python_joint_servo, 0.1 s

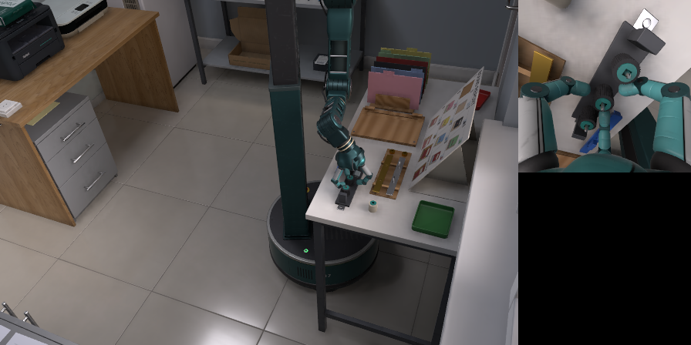R joints 100 2 102 39 -94 107, 91 -326 786, 0 0 -100, -93 36 0, 46, tips 0 -31 137, 27 16 136, -27 16 136. Torso joints 695. Base. Camera -30 -1585 1986, -11 74 -67, 99 5 -11
arm.servo_j([1.751, 0.026, 1.785, 0.685, -1.639, 1.870])
arm.gripper.move(0.046)
arm.move_thumb(0.000, -0.031, 0.137)
arm.move_index(0.027, 0.016, 0.136)
arm.move_middle(-0.027, 0.016, 0.136)
torso.move(0.695)
base.move(0.000, 0.000, 0.000)

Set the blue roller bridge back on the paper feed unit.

arm.servo_j([1.752, 0.029, 1.816, 0.686, -1.665, 1.891])
arm.gripper.move(0.047)
arm.move_middle(-0.027, 0.016, 0.137)
